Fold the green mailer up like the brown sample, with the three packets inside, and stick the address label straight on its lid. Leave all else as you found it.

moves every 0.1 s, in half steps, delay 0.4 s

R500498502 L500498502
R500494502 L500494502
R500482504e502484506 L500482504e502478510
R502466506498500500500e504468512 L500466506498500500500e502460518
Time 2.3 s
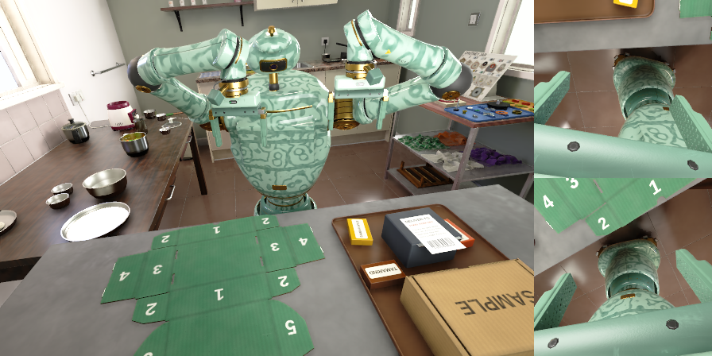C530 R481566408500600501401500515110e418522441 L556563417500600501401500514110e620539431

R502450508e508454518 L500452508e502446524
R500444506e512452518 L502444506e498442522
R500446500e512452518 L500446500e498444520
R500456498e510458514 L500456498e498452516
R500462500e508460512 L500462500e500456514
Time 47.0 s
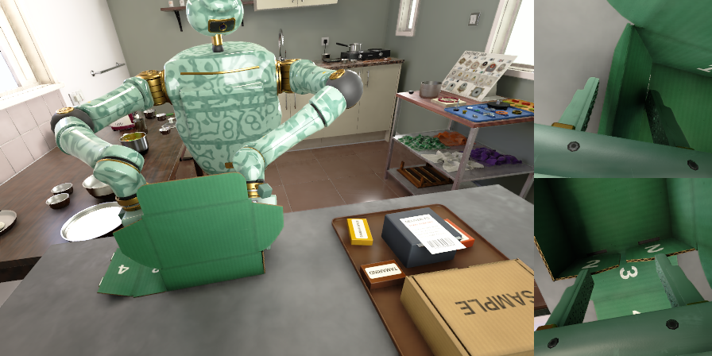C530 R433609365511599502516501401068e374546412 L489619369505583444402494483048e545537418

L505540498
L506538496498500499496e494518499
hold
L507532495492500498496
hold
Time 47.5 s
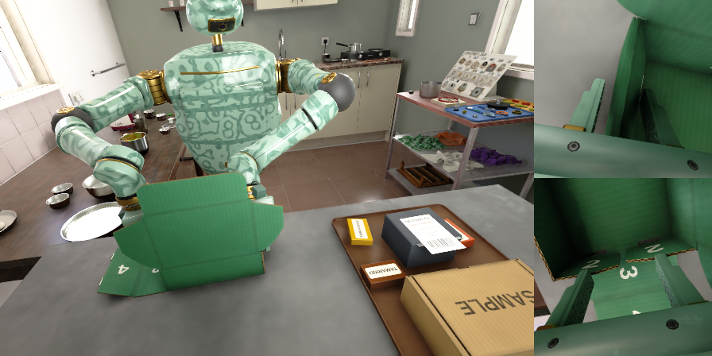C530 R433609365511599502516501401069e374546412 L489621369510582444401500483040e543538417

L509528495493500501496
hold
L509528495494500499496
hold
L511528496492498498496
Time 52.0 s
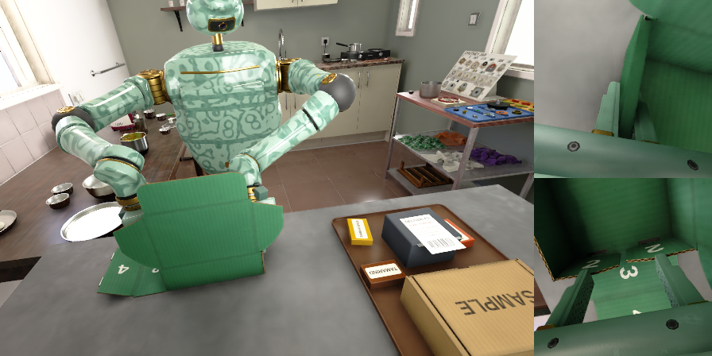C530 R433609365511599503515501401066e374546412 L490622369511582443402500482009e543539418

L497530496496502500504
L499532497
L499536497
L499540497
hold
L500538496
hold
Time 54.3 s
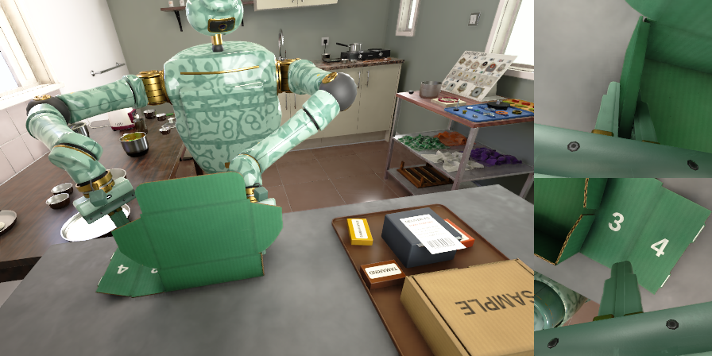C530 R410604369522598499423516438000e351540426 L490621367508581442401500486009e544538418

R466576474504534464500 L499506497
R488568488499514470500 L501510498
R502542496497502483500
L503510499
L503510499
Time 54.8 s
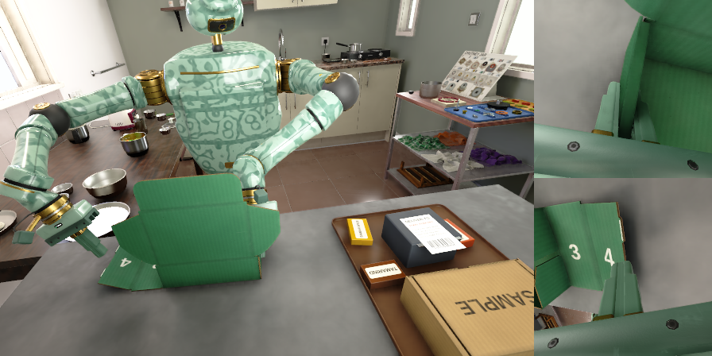C530 R394614364544590497410543490000e346547431 L490621365504581442400500494009e545538418

hold
L503510499496500500500
hold
hold
hold
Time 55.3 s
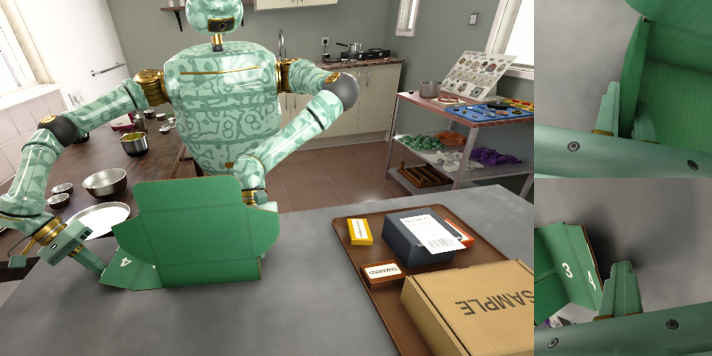C530 R393623362556583494417555495000e346555432 L490621365504582443400500494009e545538418

R502500501
R503498504501500498500
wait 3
R521504497
R541500494499502497500
R543470494497502496500e500482496
R533438496495504497514
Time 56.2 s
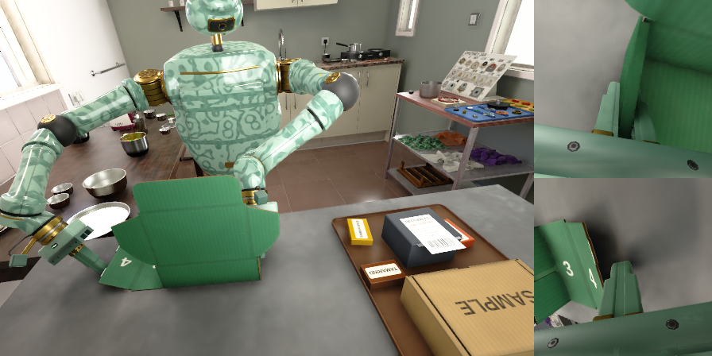C530 R393623363556583494417556495000e346555433 L490621365503582443400500494009e545538418

R537430498489506499500
R546440502489508499532
R563454504489508499500
R576464504492506498516
R587480505492504498500
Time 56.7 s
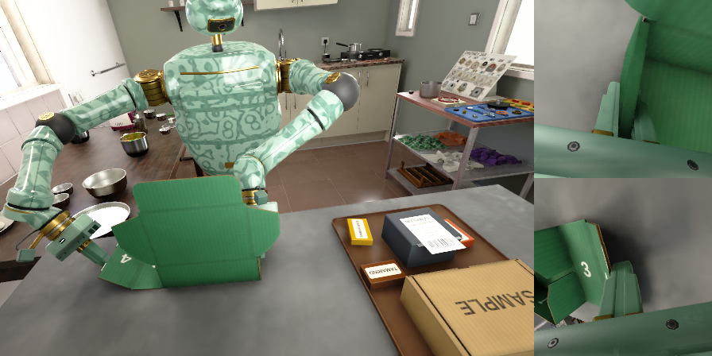C530 R400617362557581492418557496000e346551432 L490621365503582443400500494009e545538418

R587494505494504499512
R582506505496504500500e530494470
R576514504496502500504e532496471
R564518502496502500500
R552520503496502500500
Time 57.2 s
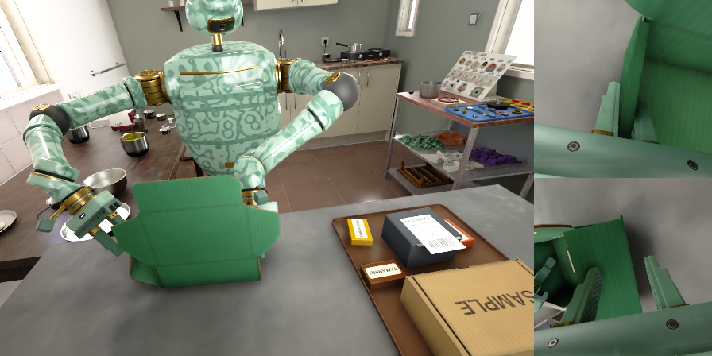C530 R417606362557580480418557496048e345547431 L490621365503582443400500494009e546538418

R539520502495502506500
R530524499492504516500
R515528496488506528500
R504530497485508535494
R496528496482508540500
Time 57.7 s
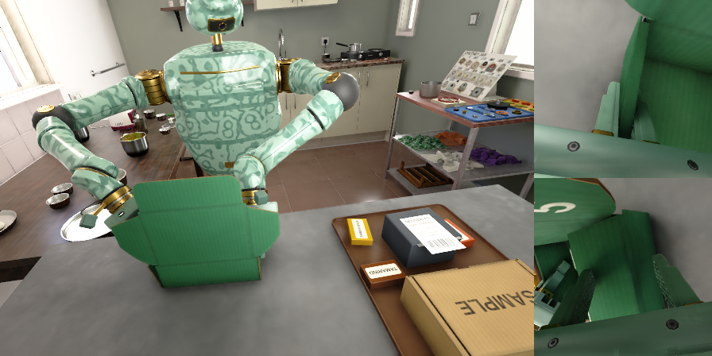C530 R435609363556579475418557496064e353547425 L490621365503582443400500494009e545538418

R492526494480506541494
R488520492478506540500
R485518495476506539494
R484514496474504534500
R485512495477502529494e526502488
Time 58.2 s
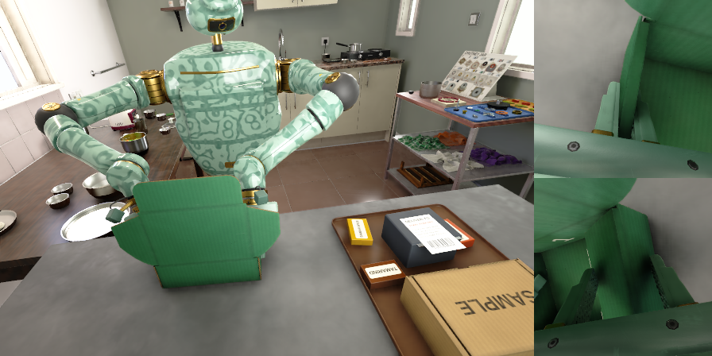C530 R438616363531587461405532495052e363543417 L490621365503582443400500494009e545538418

R488514496485502517500e517504493
R493516496495500506494
R495520497
R493522496502502501494
R493530496
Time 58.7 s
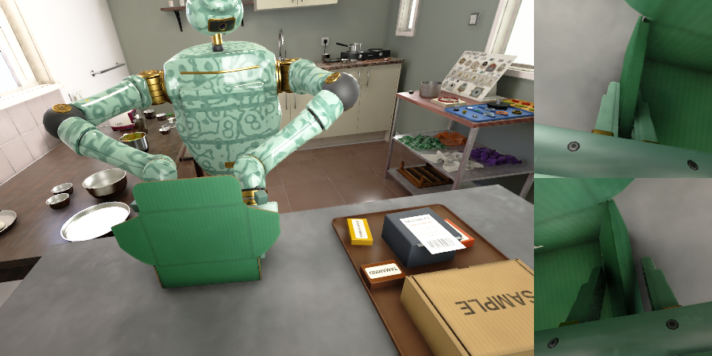C530 R435619362506582443400503494040e370544414 L490621365503582443400500494009e545538418

R493536496502500501494 L503510499
R493536496
R491532496498500499494
R492528494
R494528495496498500494
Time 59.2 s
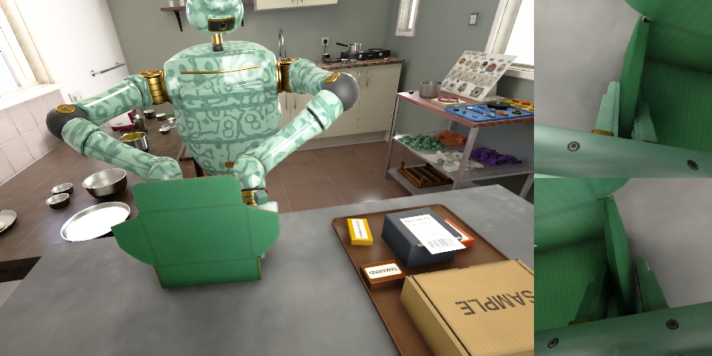C530 R435621362503581441400500495029e371544414 L490621365503582443400500494009e545538418

hold
R496530496495498502495
hold
R496530494496498500495
hold
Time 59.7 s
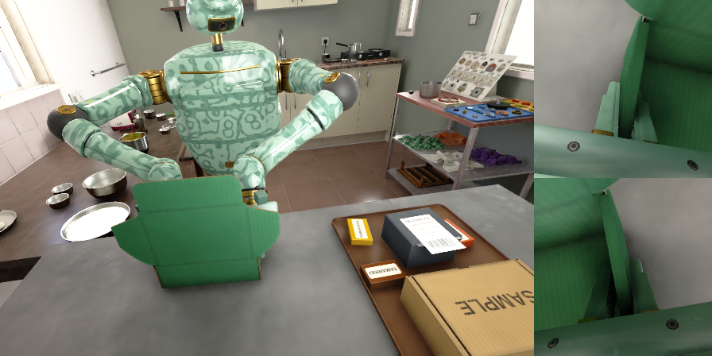C530 R435622362503582443400500496016e371545414 L490621365503582443400500494009e545538418

hold
R498530495495498502497
hold
R500530496496498500497
R500530496496498500503
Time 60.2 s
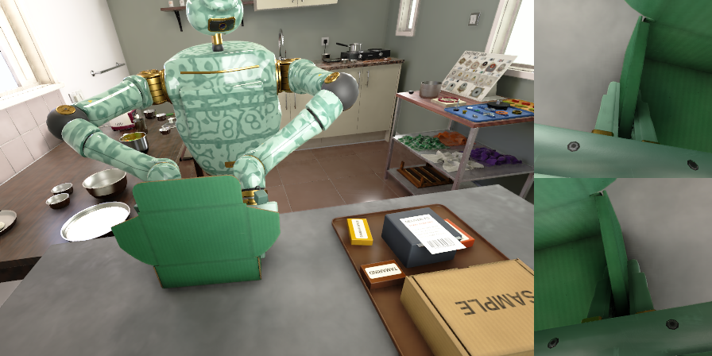C530 R434622362503582443400501496011e371545414 L490621365503582443400500494009e545538418

R503530495
R501532494
R501534494
R499536493
R499538493
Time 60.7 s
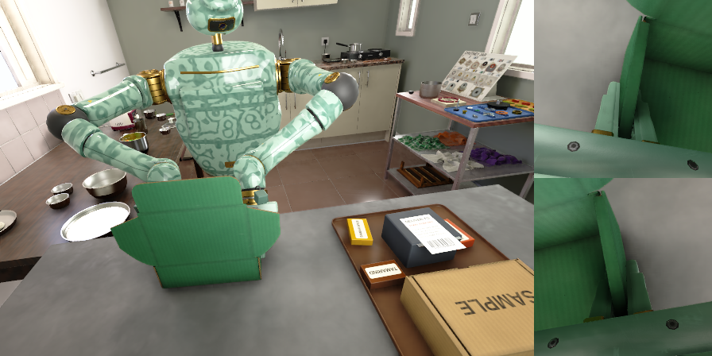C530 R434622362502582443400500496013e371545414 L490621365503582443400500494009e545538418

hold
hold
hold
R499536493
hold
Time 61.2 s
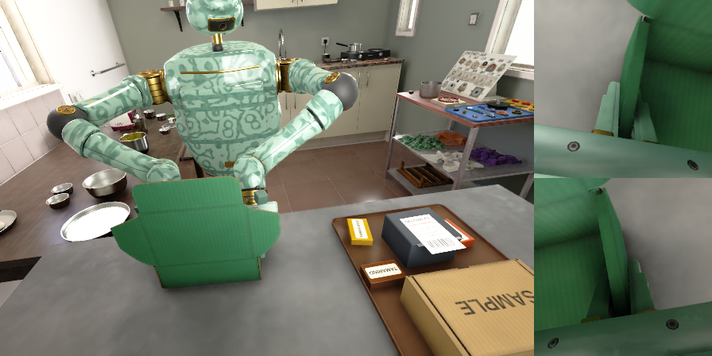C530 R434622362503583444400500495013e371545414 L490621365503582443400500494009e545538418

hold
R500510491491500500509 L501498494496500500513
R499480488e496490500 L501482489
R500440487e490466502 L501446489
R501406494e487446505 L499412497
R496392503496498500500e481438511 L503394504
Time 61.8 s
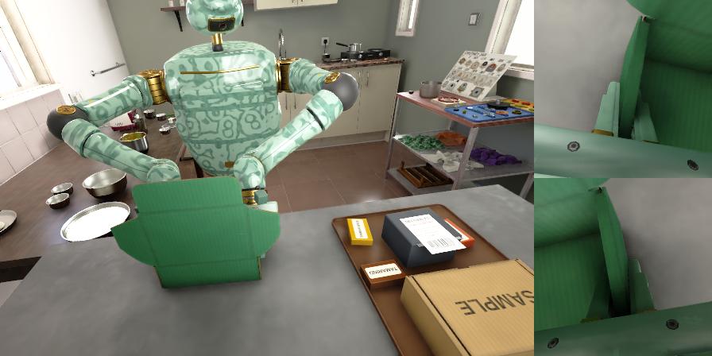C530 R434623362503583444400500495013e371545414 L490621365503582443400500494009e545538418

R487402505500498500512e474442516 L513402506503500499540
R461426507512498495500 L549428518516504499540
R435450515524498487500 L588458535528508498514
R420460521530498484500 L611476546534508499500
R420464523531498482500 L615486548536508500500
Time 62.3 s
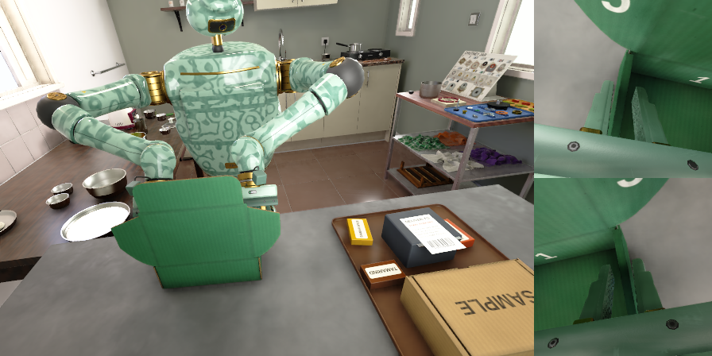C530 R434603361504581441400500494034e367532416 L491603364503581441400500494037e549524421

R433470518528498485500 L616494549536508500500
R449476513520498487500 L618500550535508497500
R473488509e483502516 L619504548532508498500e558504558
R489496504505500498500e495494506 L619510548532508498500
Re504498497 L616522546532506498500
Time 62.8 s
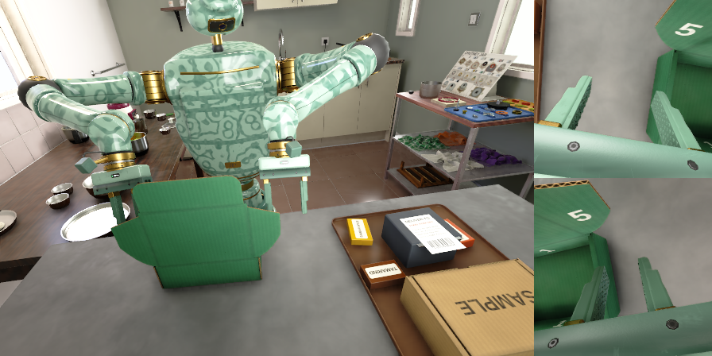C530 R416591365515591460401513494034e349527429 L514593373501593463400501501066e572519436

R501500498500500500500 L609536545528506498500
L592540539523504498500
L568532529516502499500
L537518516510502498500
R499500502
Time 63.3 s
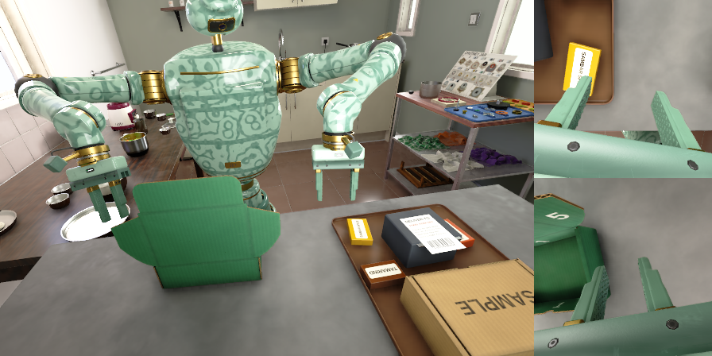C530 R411588366519592467402518494034e346527431 L541595384499599488400500507066e583521447

hold
L500500500
hold
hold
L501498503
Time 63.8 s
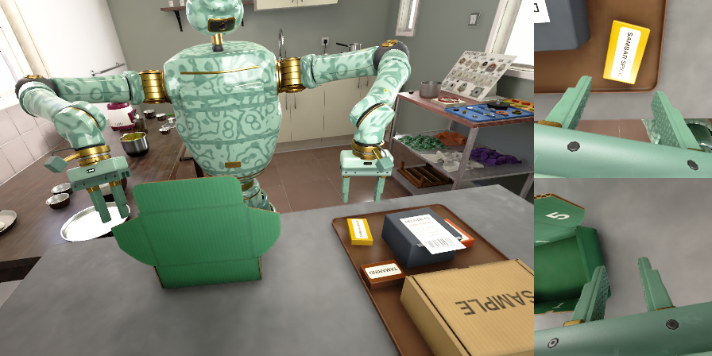C530 R412588366519592467402518494034e346527431 L556601390500600500401500511066e587526452

R497500501 L503498504
hold
hold
hold
L496504503
L492512503
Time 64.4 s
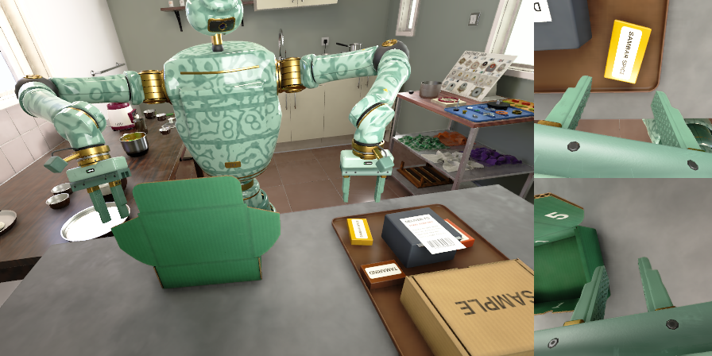C530 R411588366519592467402518494034e346527431 L556601391500600500401500510066e587525452

L493530496
L497550492
L501568489
L504576488
L504566493
L504546497
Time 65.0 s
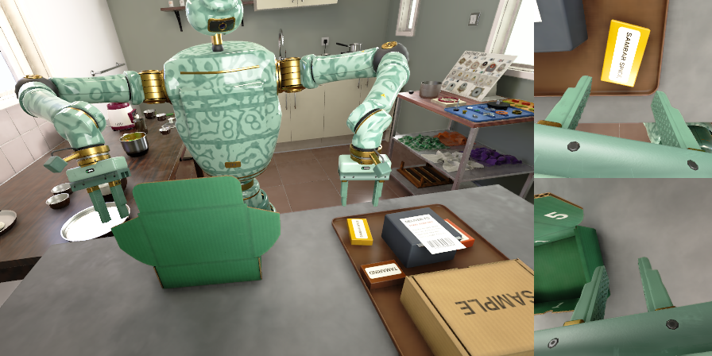C530 R411588366519592467402518494034e346527431 L555607390500600501401500510066e587528450

L503528499
L502516501
hold
hold
hold
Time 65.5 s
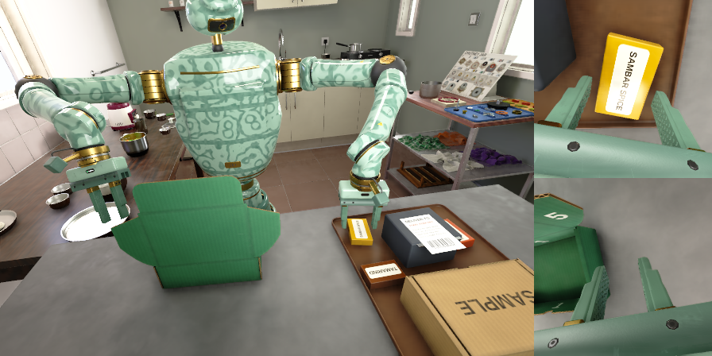C530 R411588366519592467402518494034e346527431 L556622388500600501401500510066e585534447

L500498500500500500497
L500500500500500500496
hold
L499500502498500499497
hold
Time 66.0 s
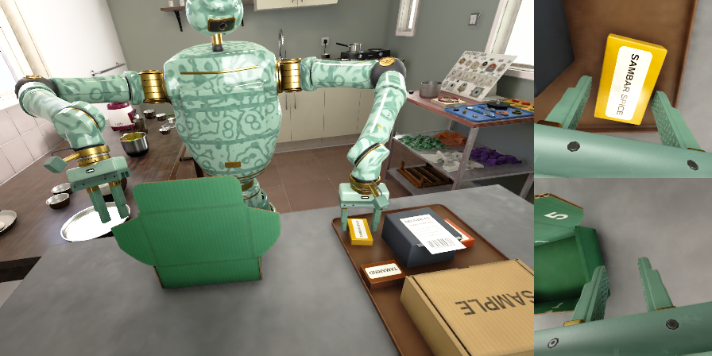C530 R411588366519592467402518494034e346527431 L556623388500600500401500510064e585535446

L500498500500500500497
hold
L500498500500500500497
hold
L499500502500500500497
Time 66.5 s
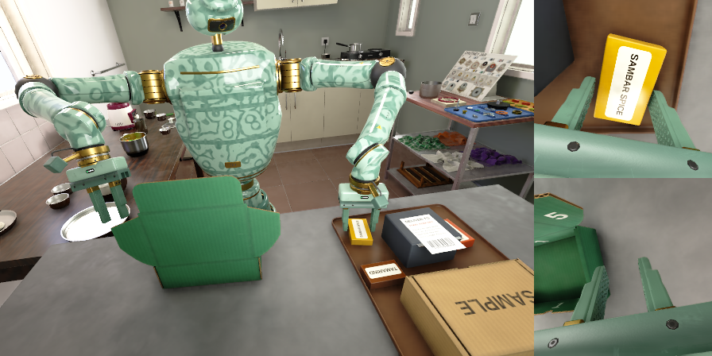C530 R411588366519592467402518494034e346527431 L556623388500600500401500510056e585535446

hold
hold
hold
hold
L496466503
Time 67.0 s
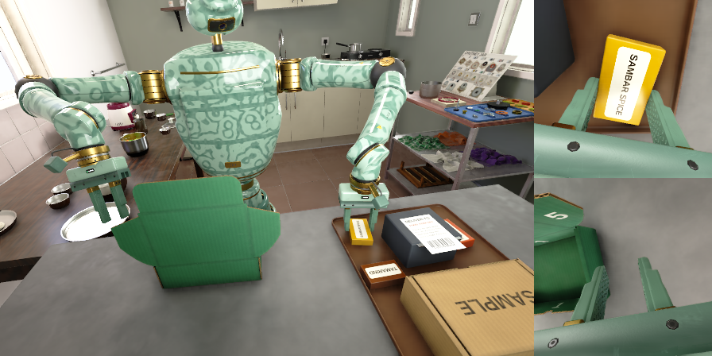C530 R411588366519592467402518494034e346527431 L556623388500600500401500510052e585535446

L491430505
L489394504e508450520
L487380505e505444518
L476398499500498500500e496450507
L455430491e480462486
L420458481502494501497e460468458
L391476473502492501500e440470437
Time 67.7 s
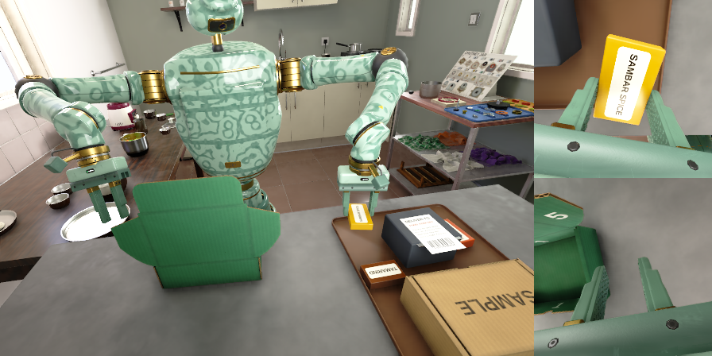C530 R411588366519592467402518494034e346527431 L554607389500600500401500510052e586530449

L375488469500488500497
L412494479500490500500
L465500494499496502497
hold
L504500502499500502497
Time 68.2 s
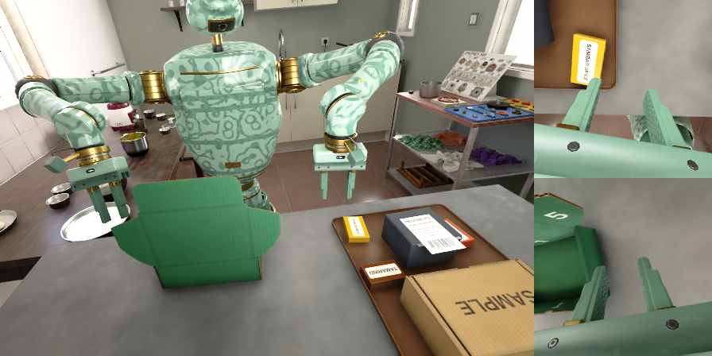C530 R411588366519592467402518494034e346528431 L536593384500600500400500506044e579519442

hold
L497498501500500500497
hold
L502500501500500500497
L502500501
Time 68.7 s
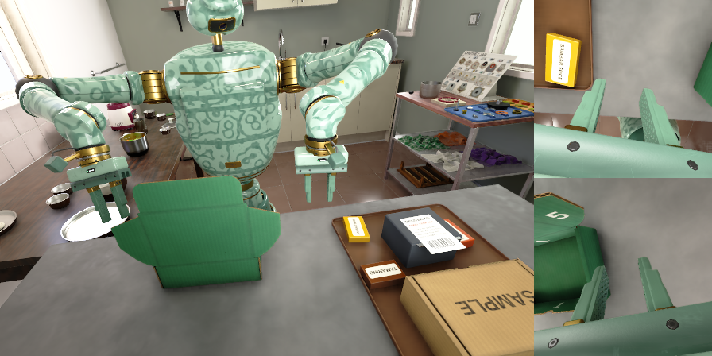C530 R411588366519592467402518494034e346527431 L528593382500600500400500502038e572518436

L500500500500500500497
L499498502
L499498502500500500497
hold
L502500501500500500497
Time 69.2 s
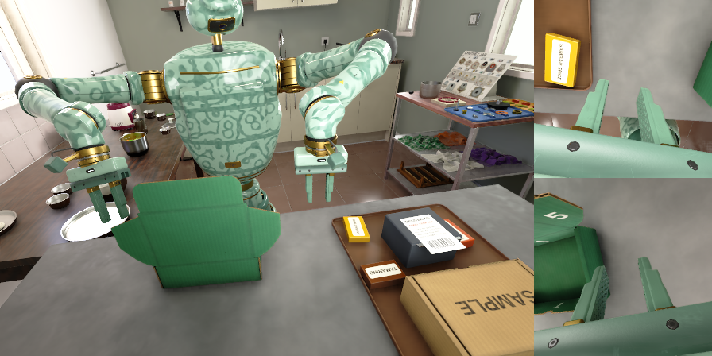C530 R411588366519592467402518494034e346527431 L528593382500600500400500502029e572518436

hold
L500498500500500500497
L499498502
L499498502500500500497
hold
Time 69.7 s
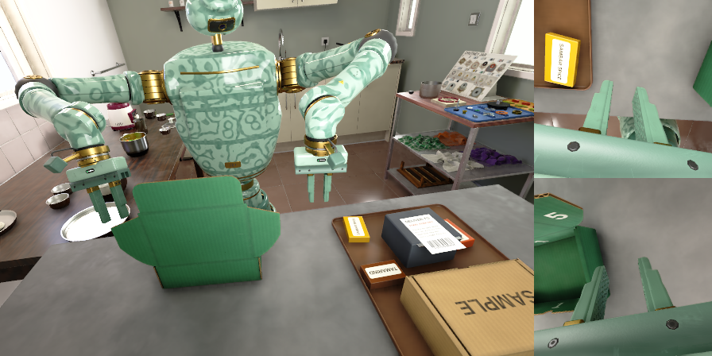C530 R411588366519592467402518494034e346527431 L528593382500600500400500502023e572518436

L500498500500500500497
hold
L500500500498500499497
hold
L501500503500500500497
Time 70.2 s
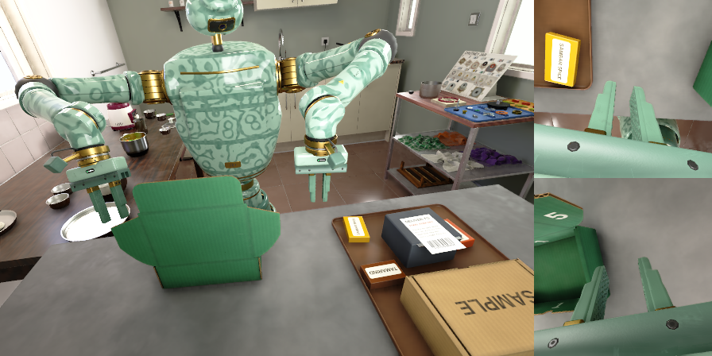C530 R411588366519592467402518494034e346527431 L528593382500600500400500502014e572518436

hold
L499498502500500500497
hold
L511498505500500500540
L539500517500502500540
